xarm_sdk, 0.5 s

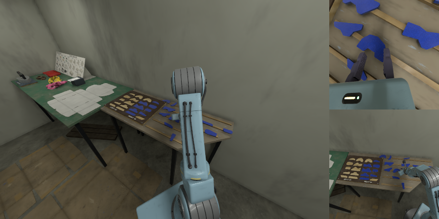R 533 -238 54, 67 -20 -71, -28 -96 1, 42. Head -26 38. Camera 17 147 620, 71 -35 -62, -44 -90 0
arm.set_servo_cartesian([533.0, -237.8, 54.1, 179.3, -44.4, -15.7])
arm.set_gripper_position(497)
head.move(-26.1, 38.0)

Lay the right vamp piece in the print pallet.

arm.set_servo_cartesian([530.8, -239.2, 43.7, 180.1, -44.8, -18.0])
